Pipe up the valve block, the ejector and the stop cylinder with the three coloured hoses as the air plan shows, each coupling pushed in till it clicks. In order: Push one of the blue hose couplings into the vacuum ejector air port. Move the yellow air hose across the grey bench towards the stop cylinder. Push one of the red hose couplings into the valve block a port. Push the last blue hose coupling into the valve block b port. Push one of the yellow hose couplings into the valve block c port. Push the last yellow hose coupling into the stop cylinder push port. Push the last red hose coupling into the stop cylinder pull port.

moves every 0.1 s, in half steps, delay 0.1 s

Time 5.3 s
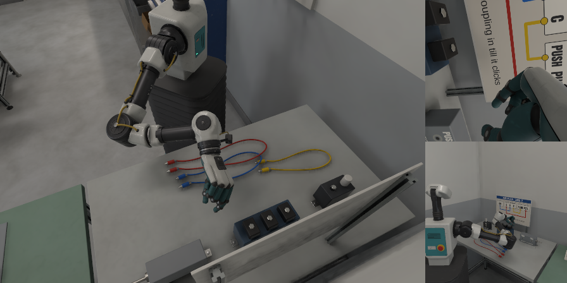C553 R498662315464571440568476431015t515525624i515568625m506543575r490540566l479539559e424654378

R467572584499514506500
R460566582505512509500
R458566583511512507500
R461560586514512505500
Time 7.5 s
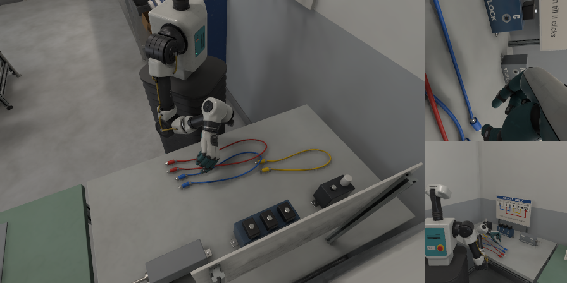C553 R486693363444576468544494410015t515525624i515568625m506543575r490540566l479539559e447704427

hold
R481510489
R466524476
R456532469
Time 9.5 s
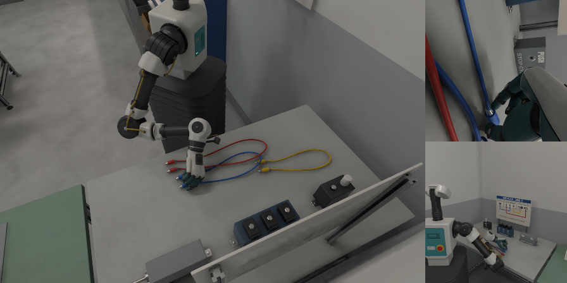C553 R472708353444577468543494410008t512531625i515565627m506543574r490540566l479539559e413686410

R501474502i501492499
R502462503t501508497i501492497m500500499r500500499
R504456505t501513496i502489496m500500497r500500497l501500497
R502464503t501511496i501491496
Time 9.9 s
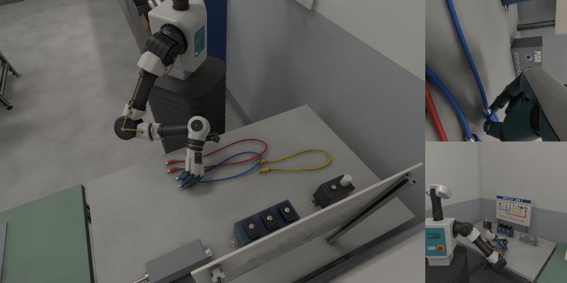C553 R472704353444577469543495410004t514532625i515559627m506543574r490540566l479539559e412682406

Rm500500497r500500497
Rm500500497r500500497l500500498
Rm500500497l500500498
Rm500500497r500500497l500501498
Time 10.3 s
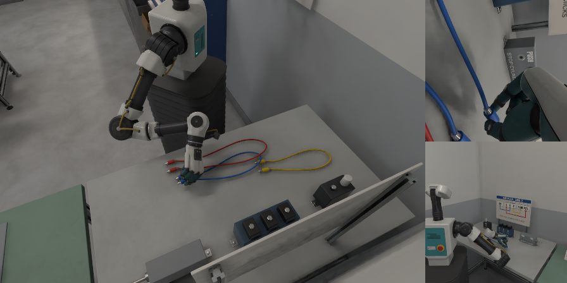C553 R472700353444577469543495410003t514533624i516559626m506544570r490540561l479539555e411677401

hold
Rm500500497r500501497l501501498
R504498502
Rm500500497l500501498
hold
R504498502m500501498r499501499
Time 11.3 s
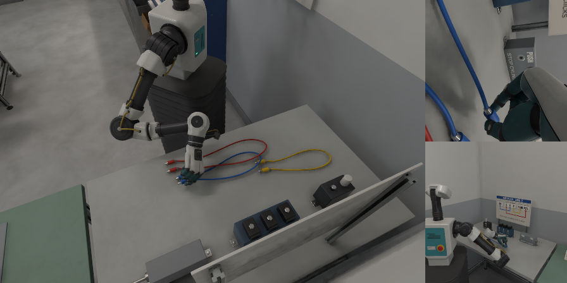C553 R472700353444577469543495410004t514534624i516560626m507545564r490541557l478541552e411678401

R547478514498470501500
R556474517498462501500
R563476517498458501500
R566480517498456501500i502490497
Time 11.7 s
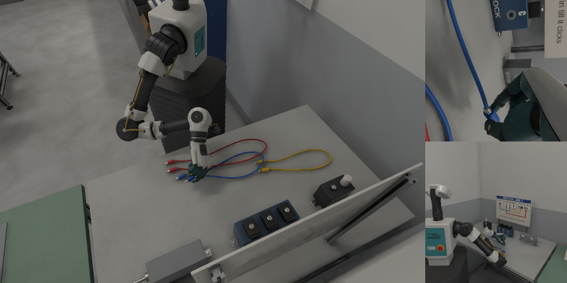C553 R480696354450576458559495420004t514534624i516560626m507545564r490543557l478541552e415684405

R568488516498456501500m500500499
R572492518497456500500t500512496i502488496l500500499
R581496516496456498500t501514496i502486496
R588498513496456498500t501515495i502484495
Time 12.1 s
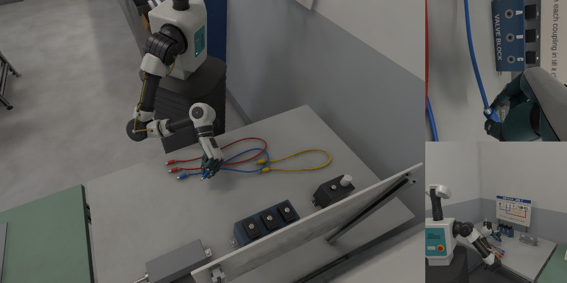C553 R492693356462575446579495439004t514534624i516560626m507545564r490543557l478541552e423692412

R593500509498460497500t502516495i503483494
R596500506498466497500t502518494i503481493r500500499
R598496505499472498500
R599492504498476501500
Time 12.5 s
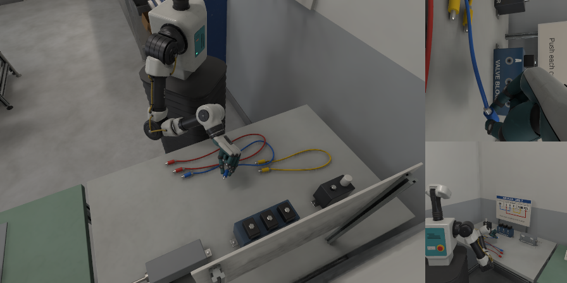C553 R513694358482574435594493466003t513534624i516559626m507545563r490543556l478541551e438701422

R599488504498482501500t502515495i503484494
R598484502501486502500t502514496i503486495l500501500
R597478501501490504500t502515495i503484494
R597474501502494506500t502510497i501489496m500500499
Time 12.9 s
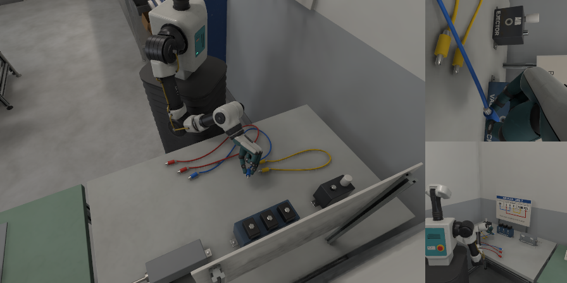C553 R533692358490574433598494479003t513534624i516559626m507545563r490543556l478542551e463704429

R595472505505498509500t502512496i501488496
R595468508506498511500t503514495i502486495
R596468509503498510500t503516495i503484495
R596470509501498512500t503514496i502486495
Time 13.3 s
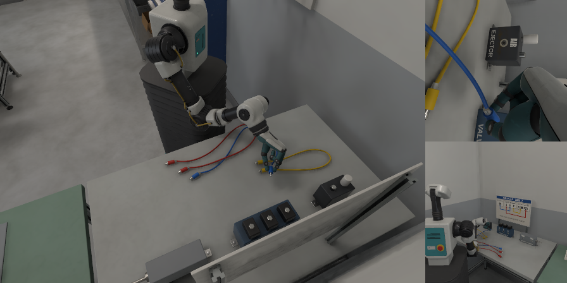C553 R553687358487575435598501481003t513534624i516559626m507545562r490543556l478542551e488696432

R597476511500494510500t502509498i501491497
R595484512499490506500t502511497i501489496
R594496511498486501500t503513496i502488496
R590506509496482498500t503515495i502486495
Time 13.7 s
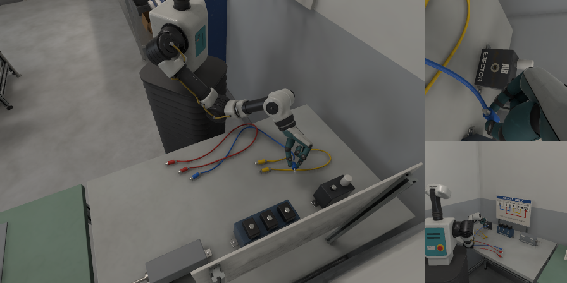C553 R573683360484575435599508485003t512533624i516559626m507545562r490543556l478542551e505685434

R586518507495474494500t504517495i502485495
R578530506495466491500t504518494i502483494
R555538503495460491500t504519493i502482493
R531540501497456490500t504518494
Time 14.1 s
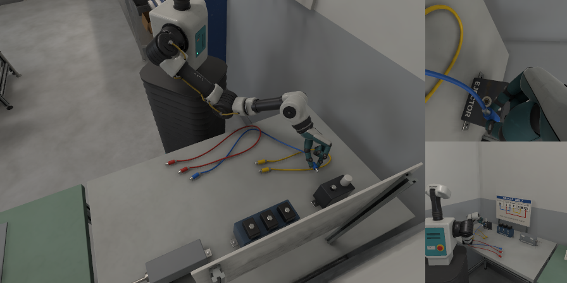C553 R592687361497573432600506502003t512534624i516559626m507545562r490543556l478542551e511680433

R512540499498458491500
R499536498499464493500
R494528499498474494500
R496518501499482496500t504515495i503485494
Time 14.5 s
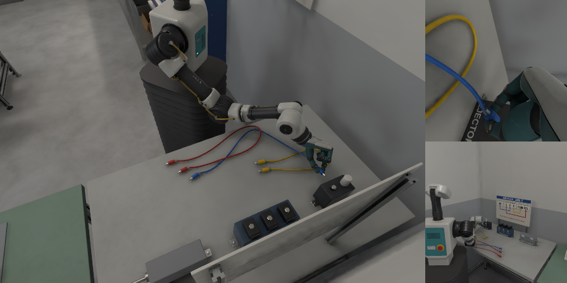C553 R597695361520572433596501529003t512534624i516559626m507545562r490543556l478542551e506683429

R497508502499490498500t504510497i502490497
Rt503509498i501492498m500500501
hold
Ri501491497r500500501l501499501
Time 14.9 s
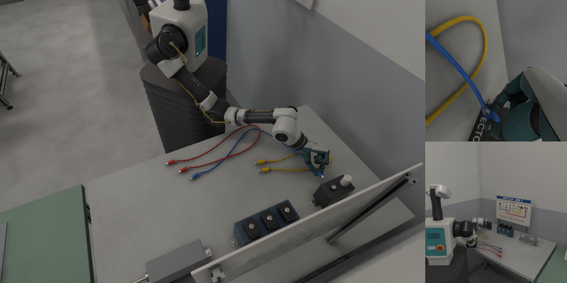C553 R597698361526571434593500537003t513534624i516559626m507545562r490543556l478542551e503685427

hold
hold
hold
R495496504
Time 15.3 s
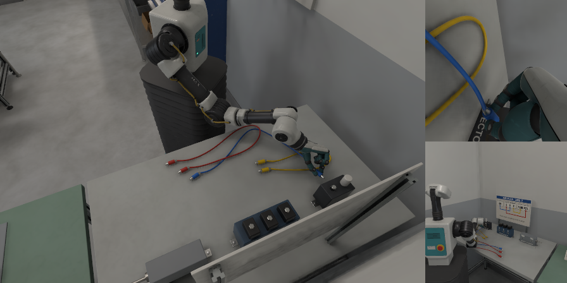C553 R597698361526571434593500537003t513534625i516559626m507545563r490543557l478541552e503685427

hold
hold
hold
hold
hold
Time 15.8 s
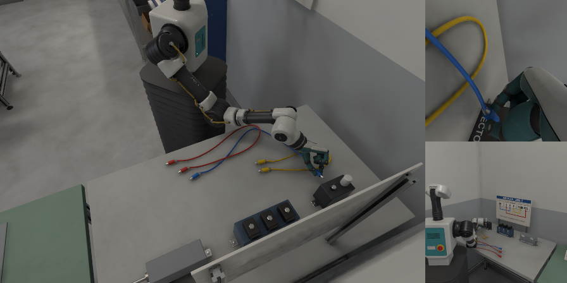C553 R596698361527571434593500537003t513534625i516559626m507545563r490543557l478541552e502686427

R505496494503502500500
R511494484504506502500
R509494483
R506496488501504502500
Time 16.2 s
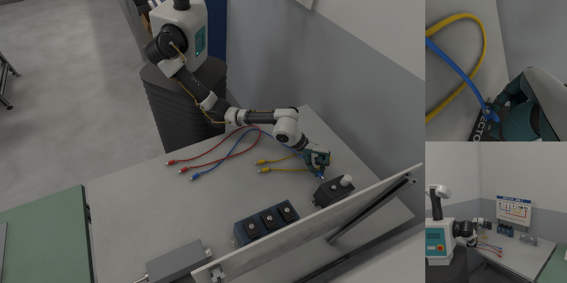C553 R597698359525572435593500536004t513534625i516559626m507545563r490543557l478541552e504684426

hold
hold
hold
hold
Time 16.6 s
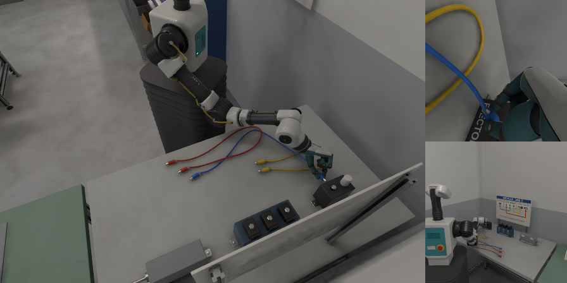C553 R598698357523573435594500534004t513534625i516559626m507545563r490543557l478541552e505682424

hold
hold
hold
R500496503
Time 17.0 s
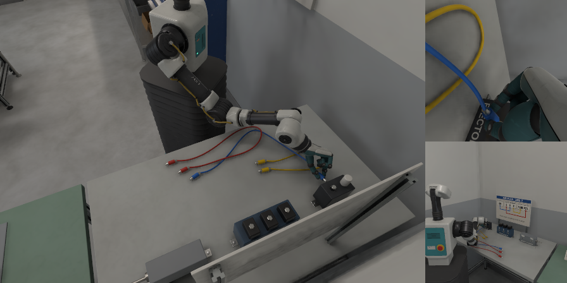C553 R598698357523572435594500534004t513534625i516559626m507545563r490543557l478541552e505682424

hold
hold
hold
hold
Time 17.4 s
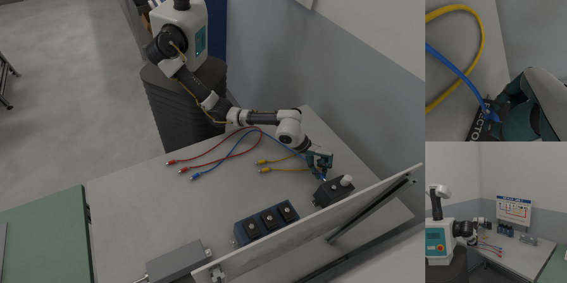C553 R598698357523572435594500534004t513534625i516559626m507545563r490543557l478541552e505682424

R502496496
R504496492
R504496489
R504496492503500500500
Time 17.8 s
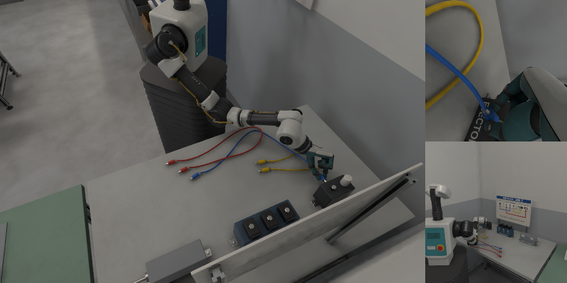C553 R599698356523572435594500534004t513534625i516559626m507545563r490543557l478541552e505682424

R502492493510500503500
R502488496518500507500
R504484495523500510500t501511496
R504486492524500512500t501513496i501490497
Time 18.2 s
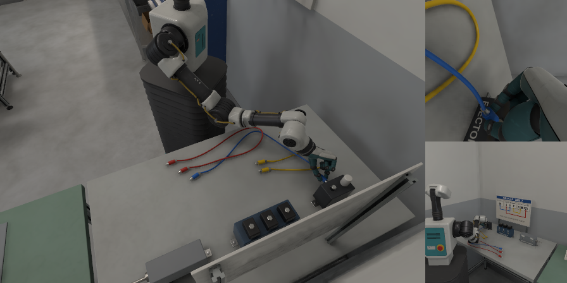C553 R599697355521578442594500534004t514533625i516559626m507545563r490543557l478541552e507678420

R502490493516500508500t501515495i502488496r500500499
Rt501516495i502486496l500501499
Rt501518494i503484495
Rt501519493i503482493
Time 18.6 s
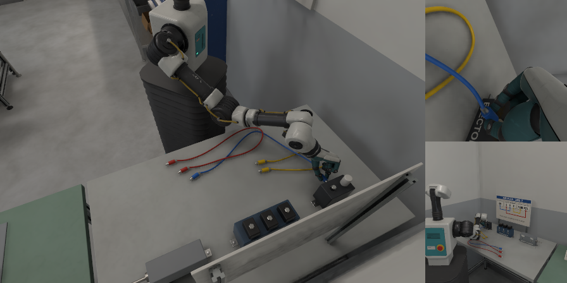C553 R600697354517585450594502535003t515534624i516559626m507545563r490543556l478542551e510672416

hold
hold
R496494505
R494494512
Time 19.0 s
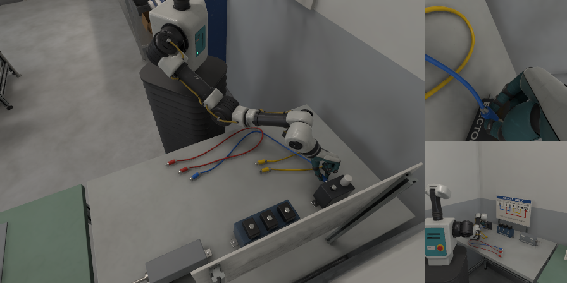C553 R599697354517585450594502535002t515534624i517559626m507545563r490543556l478542551e510672416

R494496515
R494498515t502513496i501488496m500500499
R496496511t502508498i500492498
hold
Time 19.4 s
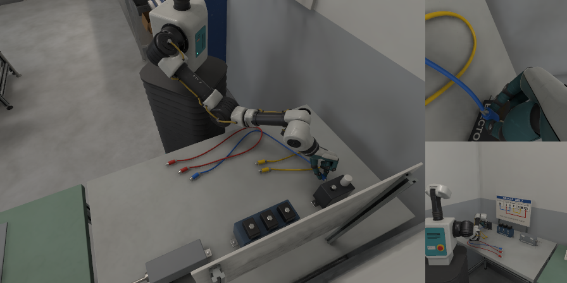C553 R598697356517584449594501534002t512535624i516559626m507545563r490543556l478542551e509674417

Ri501491497m500500501
Rl500499501
hold
hold
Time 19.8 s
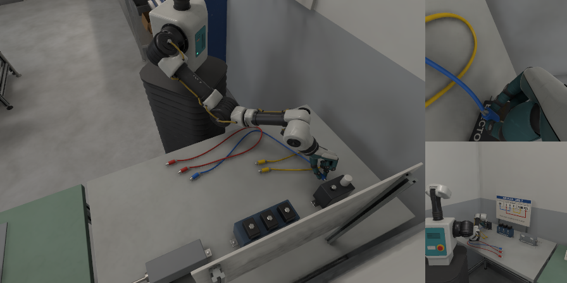C553 R598697356517585449594502534003t513534624i516559626m507545563r490543556l478542551e509674418

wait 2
R497496500
R496498495
R498498491
R501496492
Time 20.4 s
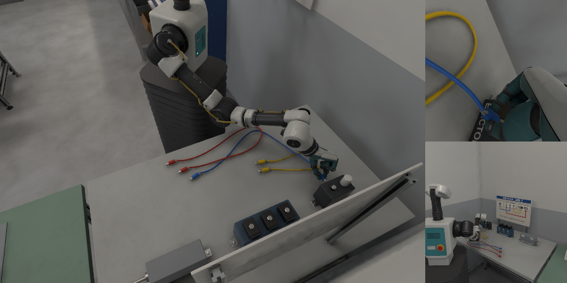C553 R598697355517585449594501534003t513534624i516559626m507545563r490543556l478541551e509674417

R502494493503500500500t503510497r500500501
R503492498504500502500
R503492498505500504500
R503494498504500502500
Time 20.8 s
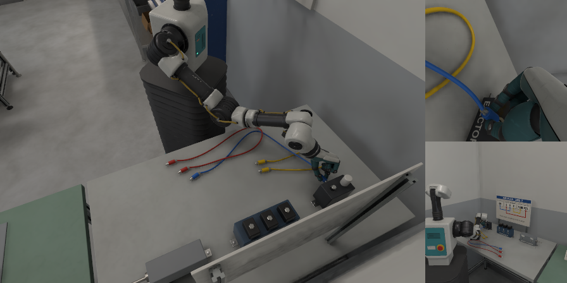C553 R599697354516586451594502535003t513534624i516560626m507545563r490543557l478541552e510672415

R502494499503500500500
Rt501511497i501490497r500500499
Rt501513496i502488496
Rt501515495i502486495l501501499
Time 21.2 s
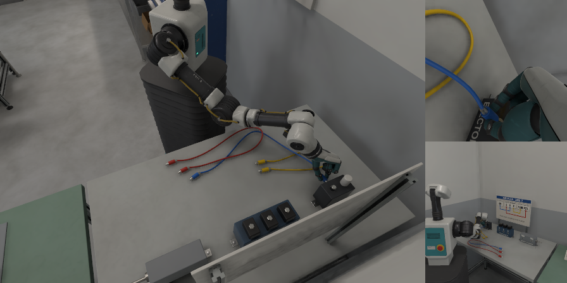C553 R599696354516587453594502535003t514534624i516559626m507545563r490543557l478541552e511670414

Rt501517495i502485495
Rt501518494i502483494m500500499
Rt501519493
hold
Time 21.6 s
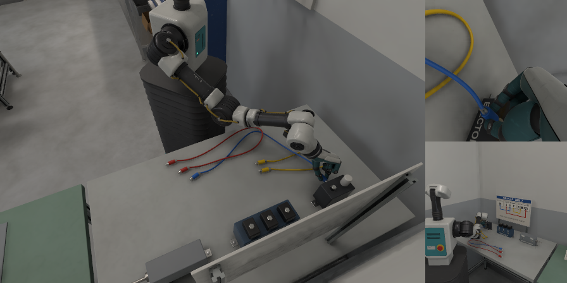C553 R599696354516587453594502535002t514535624i516559626m507545563r490543556l478542551e511670414

R500496497t503526489i505476489
R499496496t503527488i505474488
R499494493i505473488
R500496490
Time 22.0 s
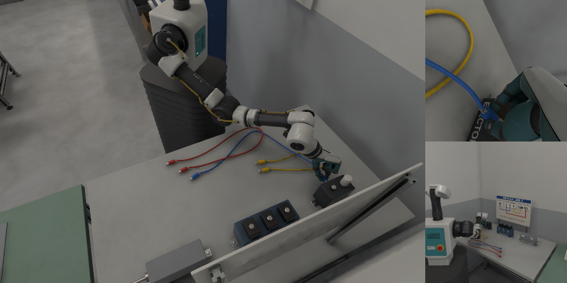C553 R599696354516587453594502535002t514535624i516559626m507545562r490543556l478542551e511670414

R500496487
R502496486
R505496484
R505496481
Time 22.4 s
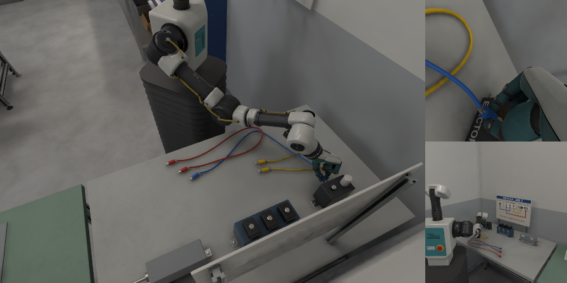C553 R599696353516587454594502535001t516535624i517558626m507545562r490543556l478542551e511669413

R503500485t502519492
R504496495i503480490
R500492500t501497503i499502502m499499512r500497510l501497509
Rt501499503i499501502
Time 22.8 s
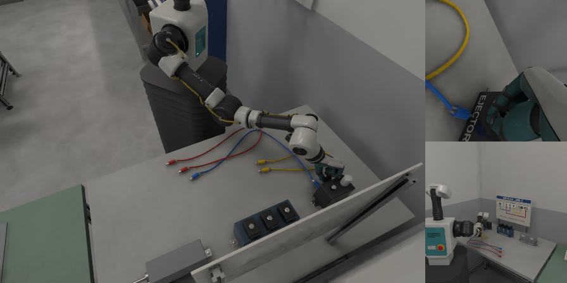C553 R601696349516587453594502535000t514542622i518551624m507545563r490543556l478542551e512666412

R498496504i499499501l500498507
R497498510t501504499i501495498
R495498514t502516494i503483493m500500498r500501498l500500498
R497496515t503526489i505475488m501500497r500500497
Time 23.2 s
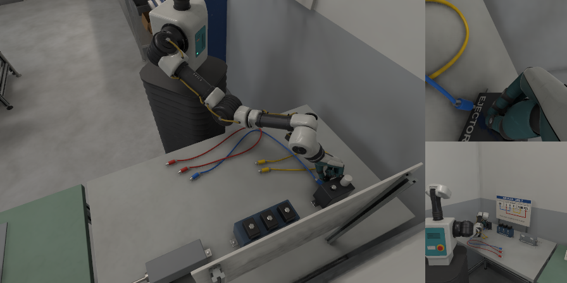C553 R600696350516587453594502535000t515541625i517552625m506544574r490540566l479539559e512667412

R497494512t504527487i505473487m501500497r500500497l501500497
Rm500500497r500500497l501501497
Rm500500497r500500497
Rt505525489i505475487m500500497r500500497l500500498
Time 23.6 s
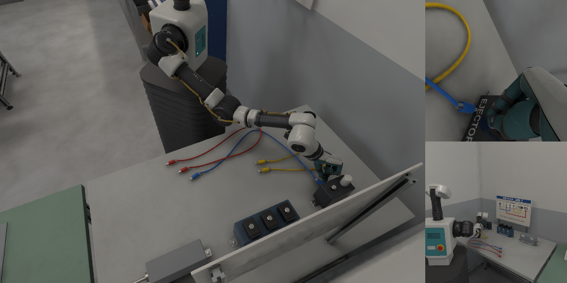C553 R600696352516587453594502535000t512543624i517550625m506544570r490540561l479540555e511668413

Rt505522490i504477489m500500497r500500497l500500498
Rt506524489i505476488m500500497l500500498
Rt506525489m500500497r500501498l500501498
Rm500500497
Rt506524489m500501498r499501499l500501499
R500496503r499501499l500501499
